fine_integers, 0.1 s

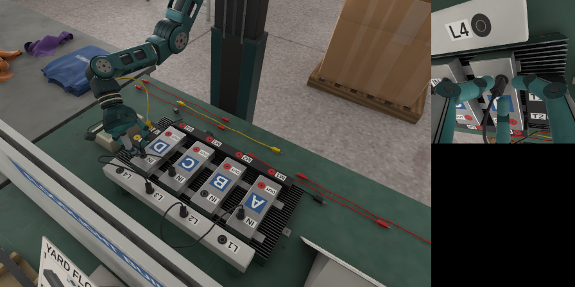R 588 56 143, -8 24 -97, -67 -73 -13, 29, tips 0 -23 153, 19 11 153, -20 11 153. Base. Camera 917 548 769, -57 -36 -74, -55 83 3
58770,5554,14268,-27394,10452,2385,2851,0,-2271,15267,1932,1116,15259,-1960,1132,15262,0,0,0

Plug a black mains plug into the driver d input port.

58583,6301,15084,-28738,10824,886,2853,0,-2307,15253,1916,1102,15266,-1974,1147,15257,0,-1,1
